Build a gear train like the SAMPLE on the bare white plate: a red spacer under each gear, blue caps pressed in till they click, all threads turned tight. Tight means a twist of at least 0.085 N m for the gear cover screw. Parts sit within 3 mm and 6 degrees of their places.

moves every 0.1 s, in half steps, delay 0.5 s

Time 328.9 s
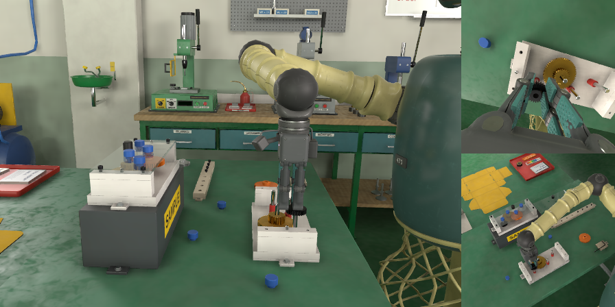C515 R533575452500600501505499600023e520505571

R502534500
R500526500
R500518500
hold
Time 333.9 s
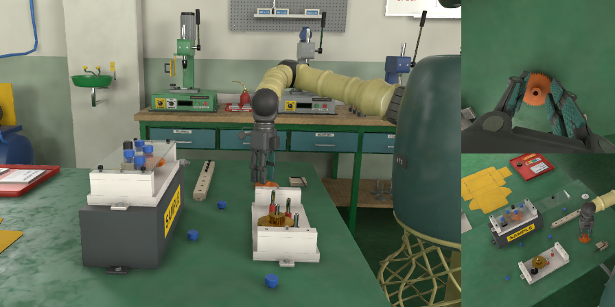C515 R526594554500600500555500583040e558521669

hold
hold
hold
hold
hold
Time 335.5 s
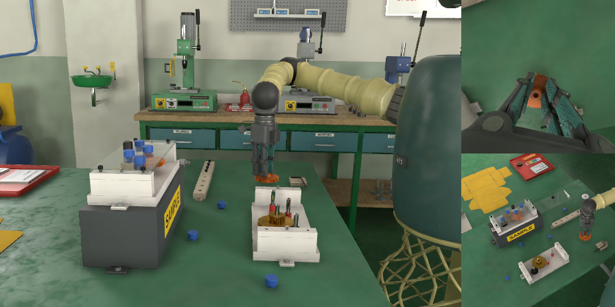C515 R527586554500600500555500583023e559518669

R510488394498496500500e442478401
R508488393e449478400
R508488393e453480399
R509488395500498500500e457482398
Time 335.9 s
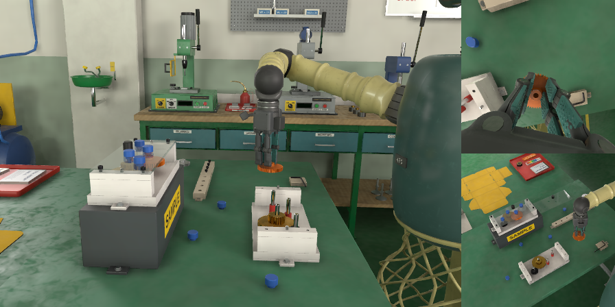C515 R528575537500600501555499584023e548509655

R509488395e464484398
R509490395498498502500
R508492401498498502500
R507498422
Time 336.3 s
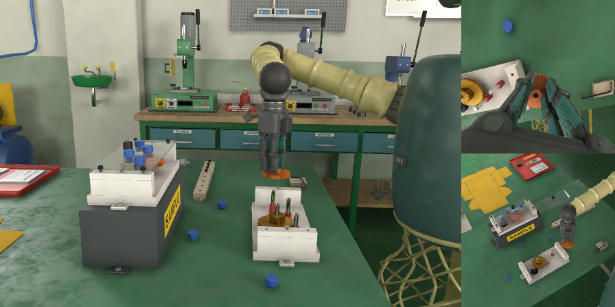C515 R530573514500600501553499585023e535504633

R504506446
R502506474
hold
hold
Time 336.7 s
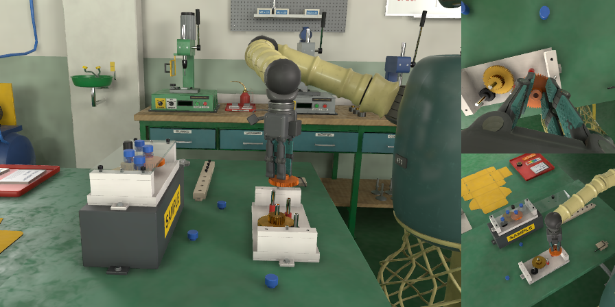C515 R532570490500600501552499585023e527500609

hold
hold
R500512500
R500522500
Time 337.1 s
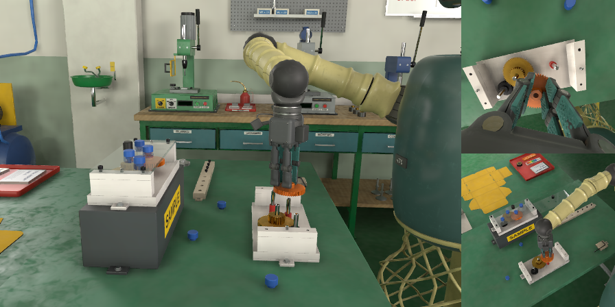C515 R533571478500600501552499586023e524499596

R500522500
R500518500
R502520500
R502526500
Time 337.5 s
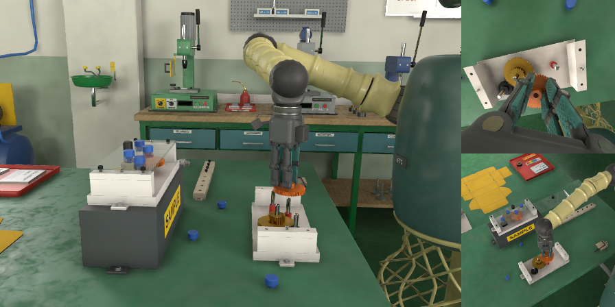C515 R533571478500600501552500586023e524499596

R500532500
R500534500e492524498
R500528498
R502520500
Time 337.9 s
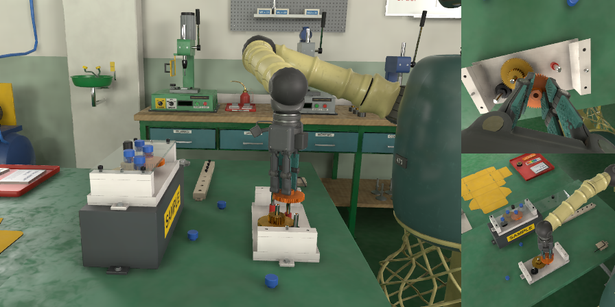C515 R533575478500600501552499586023e523501596

R502508500
hold
hold
R500502500500500500511
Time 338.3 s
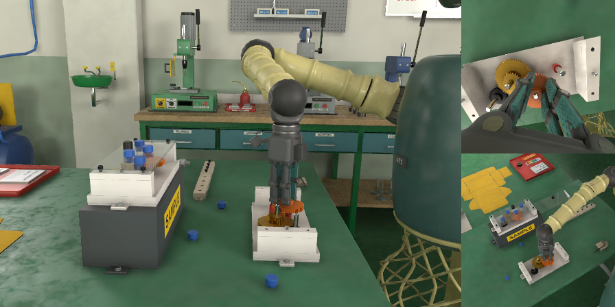C515 R533582478500600501552499586023e522505596

hold
hold
hold
hold
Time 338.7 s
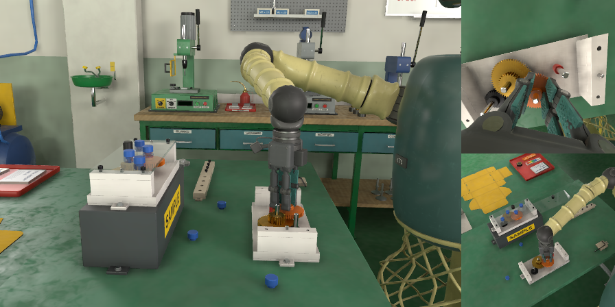C515 R533585478500600500552500586023e521506595

hold
R500476500
R498454502500500500512
R491438514500498500500
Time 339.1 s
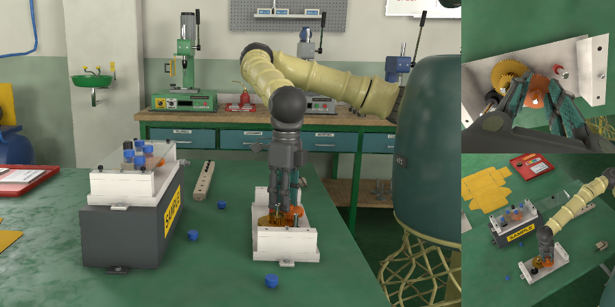C515 R533585478500600500552500586035e521506595

R480438532
R464458560500494500500
R453484580500490500500
R447502589500490500500e519524588
R447510589502490500500e520530584
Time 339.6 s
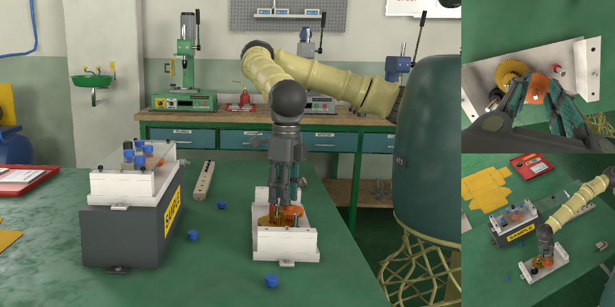C515 R533580478500600500552500586035e522503596

R447514589502490500500
R447512589500490500500
R447510589500490500500
R449512589502492500500
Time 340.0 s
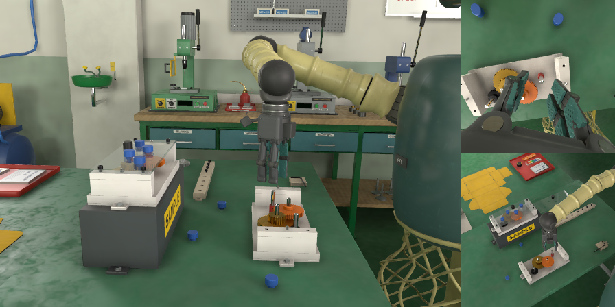C515 R526571490500600500548500588047e526501610

R449514589502492500500
R448512587502490500500e531524562
R447512589502490500500e530528558
R447512589502492500500
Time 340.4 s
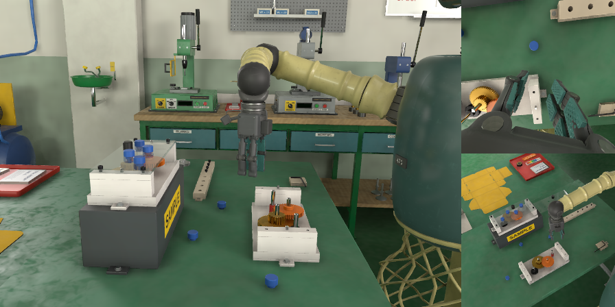C515 R514573510500600500541500591047e532507629

R447512589502492500500
R449512589502490502500
R448512587500490502500
R448510587500490500500
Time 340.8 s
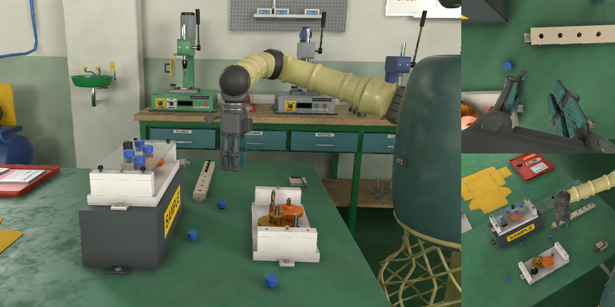C515 R500576532500600500533500594047e541514647

R447510589502492500500e527520535
R449512589502492500500e525522532
R450512587502490500500e521516525
R448510587502490502500e518512520
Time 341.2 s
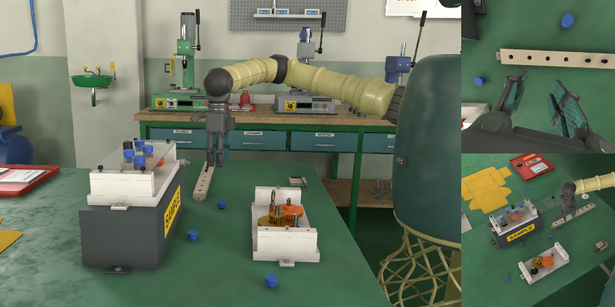C515 R490579550500600500527500596047e546516656

R448512587502490502500e518514520
R450512587502490500500
R449512589502492500500
R448510587502492502500
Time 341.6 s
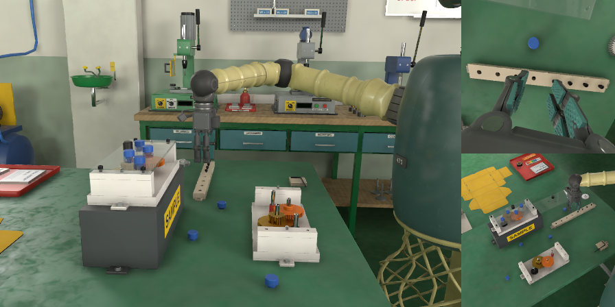C515 R477581572501600500519500598047e554521665

R450510585502490502500
R453508580502490500500
R461506565502494500500
R471504545502496502500
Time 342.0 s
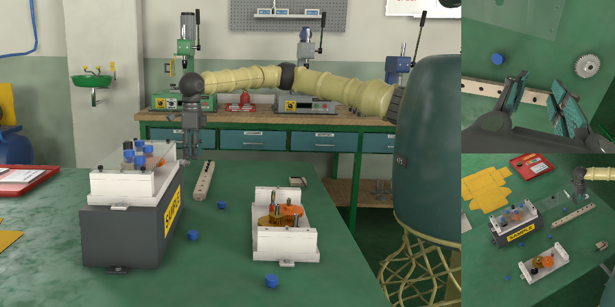C515 R466584589501600500512500599047e556524668

R485502521
hold
R500498498
hold
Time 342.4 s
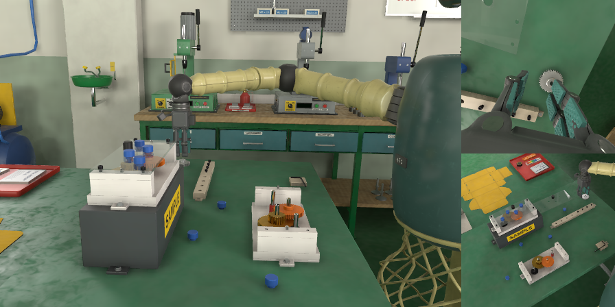C515 R454586610501600500504500600047e558525670

R500498498500500500500
hold
R503506497500500500494
R506522493e500514502
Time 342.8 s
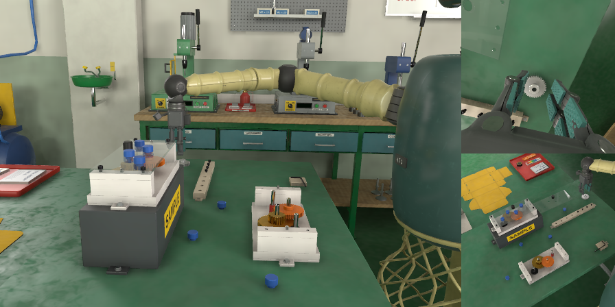C515 R451587615500600500503500600047e558526670

R506532493e498520502
R503536497
R502524498
R502510498
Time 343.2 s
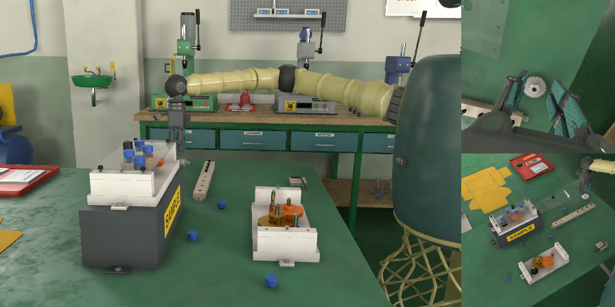C515 R451587615500600500503499600046e558526670

hold
R500500498500500500474
hold
hold
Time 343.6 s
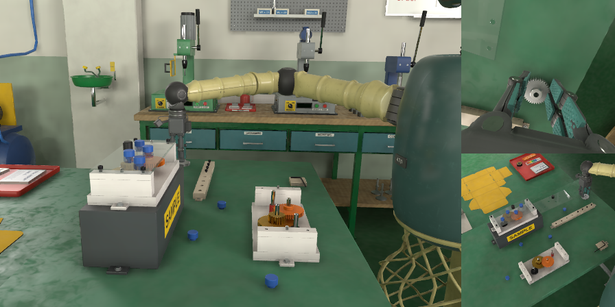C515 R452594614500600501503499600041e558529670

hold
hold
hold
R504478493
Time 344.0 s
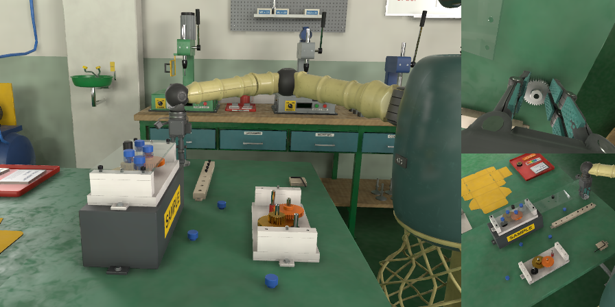C515 R452595614500600500503500600032e558529670

R510458484
R524452456
R538460431
R548472416
R551482411
R552486407498502500500
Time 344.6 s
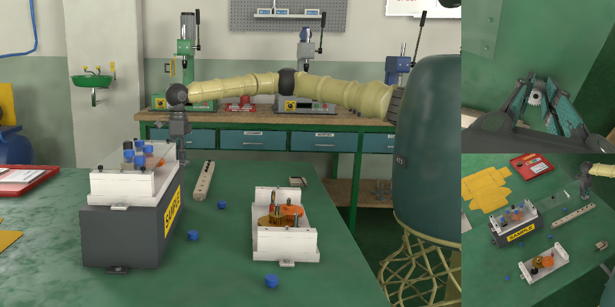C515 R452594613500600500503500600023e558529670

R554488408e487496487
R554488408e482496482
R552488407e479490477
R552486407e477486474
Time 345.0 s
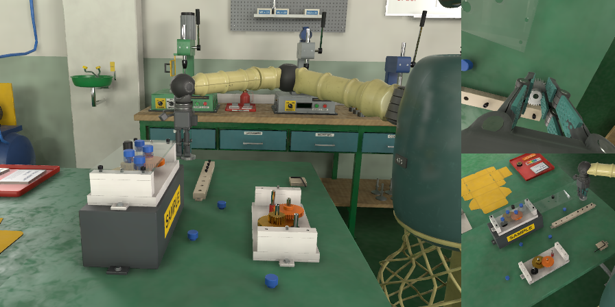C515 R460585600500600501503499600023e558524670

R554486408498502498500e474484470
R553486409e473486467
R551488409e470488462
R552488407e468486460
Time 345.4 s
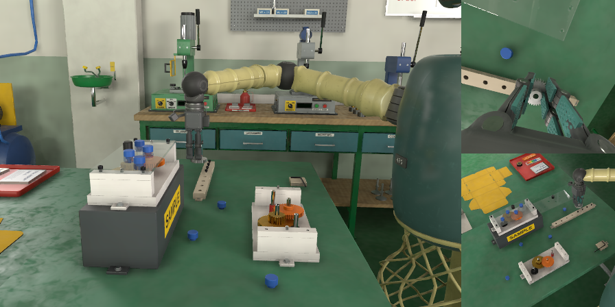C515 R473582578499600501504499600023e554522665

R552486407e467484456
R553486409500502500500e466484451
R553488409
R551488409
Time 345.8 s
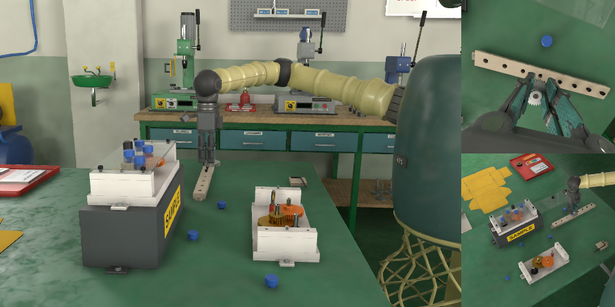C515 R483580561500600501505499600023e550519660

R551488409
R553486409
R553486409498502498500
R551488409e467486429
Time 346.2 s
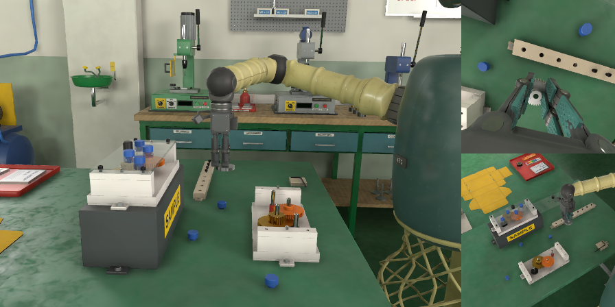C515 R495577541500600501506499600023e543515650

R551488409e468488425
R551488411
R549488417
R540490433
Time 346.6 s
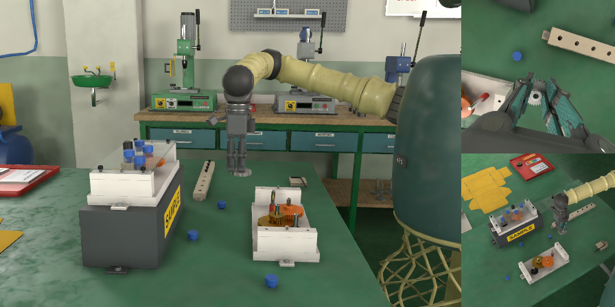C515 R507575521500600501506499600023e535510637

R527494453
R514496476
R506498493
hold
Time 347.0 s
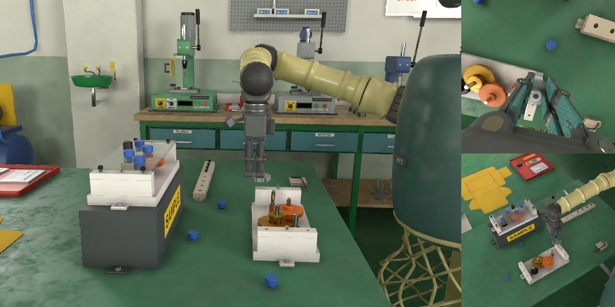C515 R518572501500600501507499600023e528506620

hold
R498510500500502500500
R500520500500504500500
R500522500
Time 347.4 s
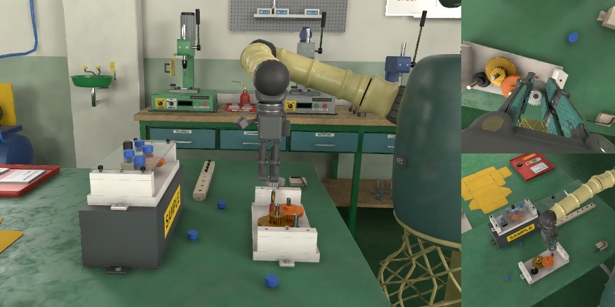C515 R525571490500600501507499600023e525503609

R500520500
R500520500
R500524500
R502532500e494522499
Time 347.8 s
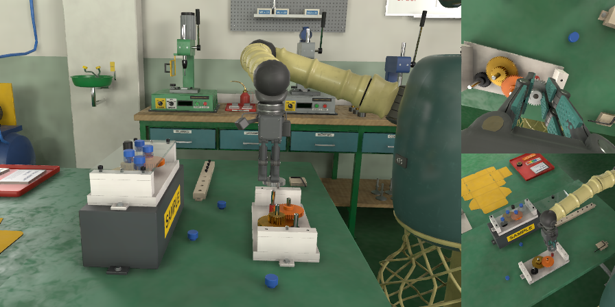C515 R525572490500600501507499600023e525504609

R502536498
R500528500
R500518500
R500508500
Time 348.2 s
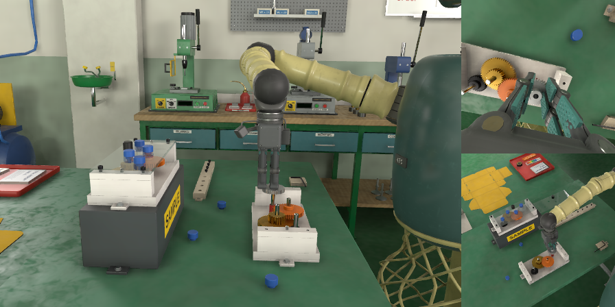C515 R525577490501600500509499600023e524506609

R500502500
hold
hold
R500500498500500500511
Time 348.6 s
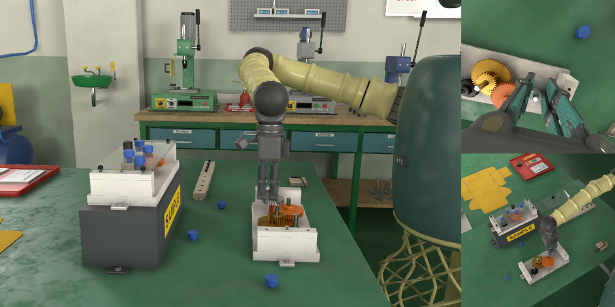C515 R525584490501600500509499600023e523510609

hold
hold
hold
hold
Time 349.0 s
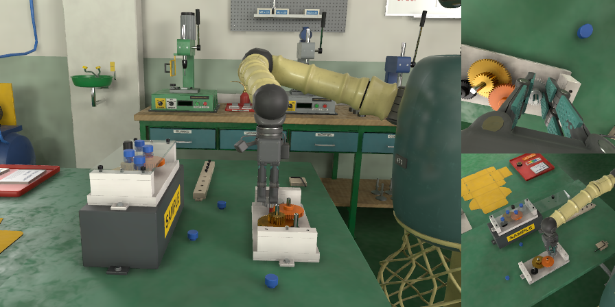C515 R525585490501600500509500600023e523511609

hold
R500478502
R495456505500500500508
R480442514
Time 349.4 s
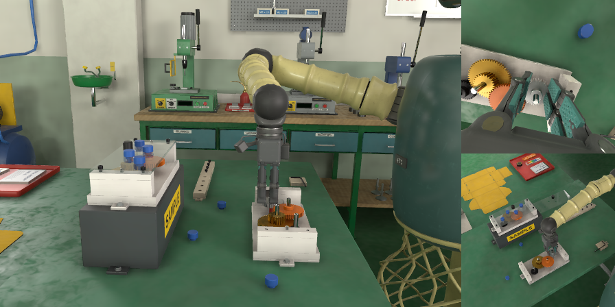C515 R525585490501600500509500600034e523511609

R461444526
R440462540
R425486553e511512541
R419502558e510522545
R417508557e511518541
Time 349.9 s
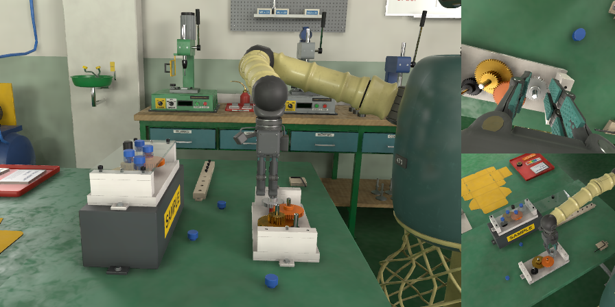C515 R524579491500600500508500600041e524508610

R417506557502500502500e511516535
R417506557
R419508558
R419508558
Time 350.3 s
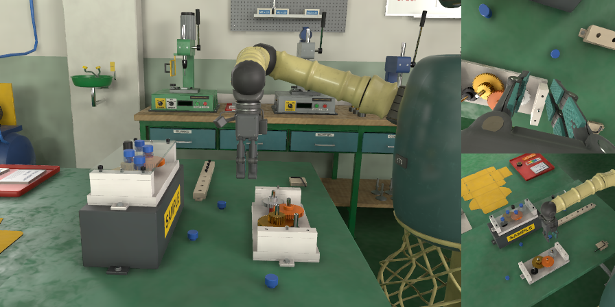C515 R510572500501600500509500600042e527507618

R417506557500498502500
R417506557
R417506557
R417506557502500502500
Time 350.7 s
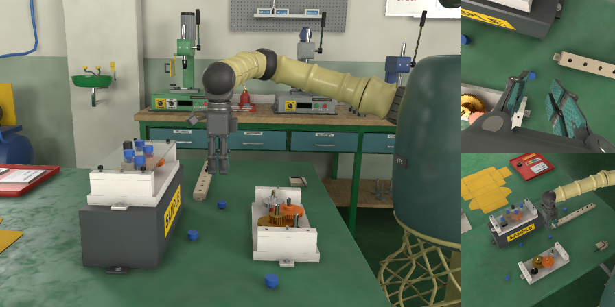C515 R491573513501600500508500600042e529511626

R420506556
R420506556e494518499
R417506557
R417508557
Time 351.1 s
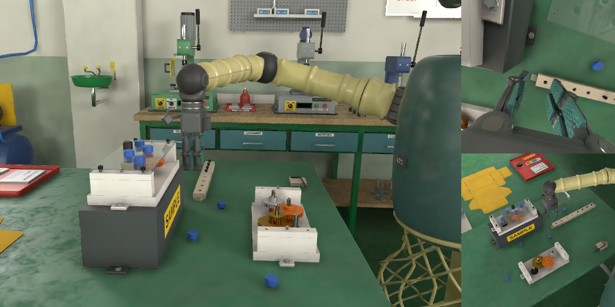C515 R473575526501600500507500600042e531514631

R419506558502498502500
R420506556
R418506555
R418508555
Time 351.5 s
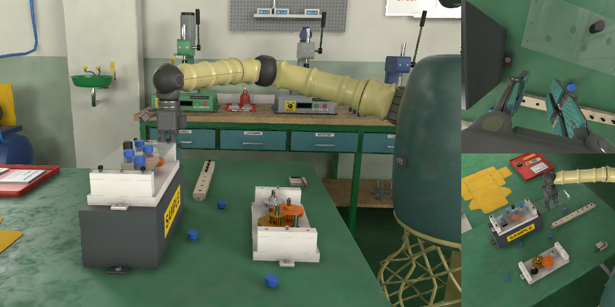C515 R454576539501600500507500600042e531517632

R420512554
R428518547
R450528532
R474532517
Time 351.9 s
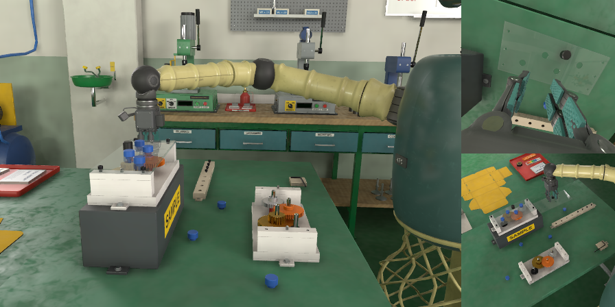C515 R436577552501600500507500600042e529519629

R490522506
hold
R501498496
hold
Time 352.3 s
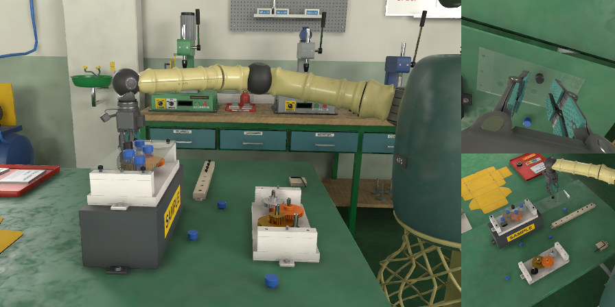C515 R419581563501600500507500600042e525523621

hold
hold
R501514496
R502528492500500500496
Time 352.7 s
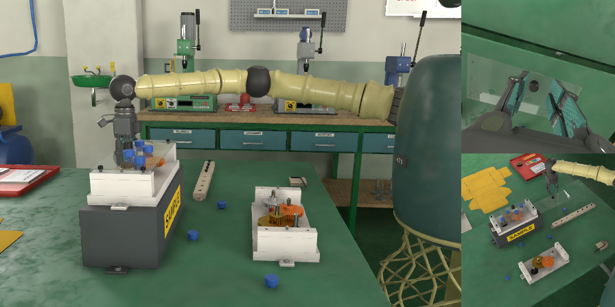C515 R417585565500600500507500600042e524526620

R500536492
R499534494
R503532497
R502528498
R500516500
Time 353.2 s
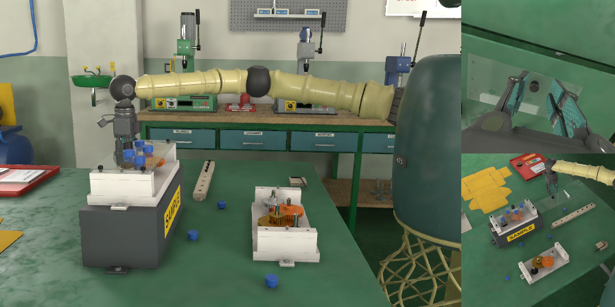C515 R417586564500600500507500600042e524526620

R500504500
hold
R500498500502500500462
hold
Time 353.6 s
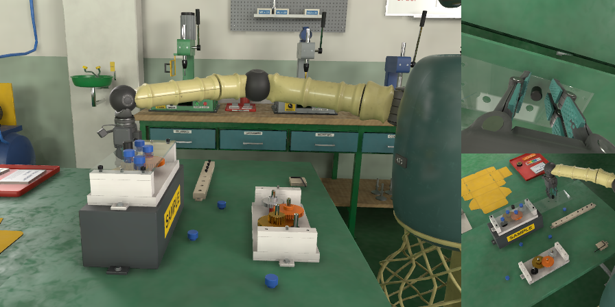C515 R417594563500600500507500600038e523530619

R500500498500500500500
hold
hold
hold
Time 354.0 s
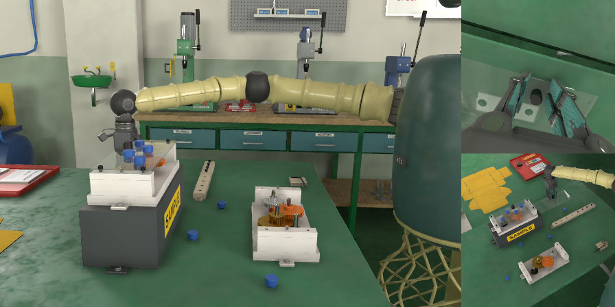C515 R417596563500600500507500600038e523531619

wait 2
R500480498
R500458500
R502438500
R502430498
R500428498
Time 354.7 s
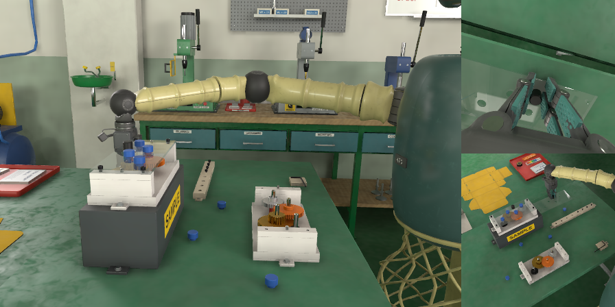C515 R417596563500600501507499600021e523530619

R506430499
R534448506
R559466513e531488564
R576482519e538494578
